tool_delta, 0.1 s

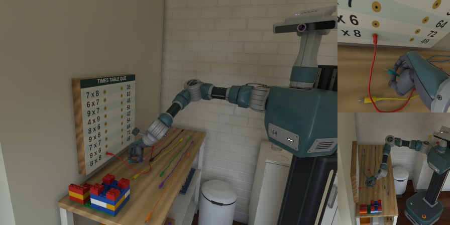R -150 482 838, -20 95 -23, -66 5 75, 0, tips 18 35 106, 19 56 108, 7 45 62, -10 43 55, -22 42 50. Base. Camera 511, 1 26 97, 100 -5 0

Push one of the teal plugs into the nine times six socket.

R546472485503507514501t500505497i501493496m500499500r500500500l500500500
